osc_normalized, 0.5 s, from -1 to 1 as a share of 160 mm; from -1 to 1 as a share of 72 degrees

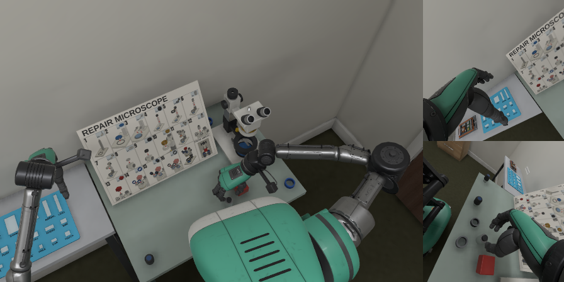R 380 -143 85, 0 0 -100, 21 98 0, 35, tips 15 22 124, 23 72 125, 6 72 125, -10 40 66, -22 39 60. L 540 296 341, 0 0 -100, -100 0 0, 96, tips 15 12 123, 21 -106 124, 4 -106 125, -13 -107 122, -28 -104 102. Base. Camera -44 184 1229, 47 -27 -84, -48 -88 2

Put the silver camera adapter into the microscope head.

[0.000, 0.003, -0.050, 0.001, 0.000, 0.006, 0.27, 0.000, 0.000, 0.000, 0.000, 0.000, 0.000, 0.000, 0.000, 0.000, 0.000, 0.000, 0.000, 0.000, 0.000, 0.000, 0.000, 0.000, 0.000, 0.000, 0.000, 0.000, -1.00, 0.000, 0.000, 0.000, 0.000, 0.000, 0.000, 0.000, 0.000, 0.000, 0.000, 0.000, 0.000, 0.000, 0.000, 0.000, 0.000, 0.000, 0.000]
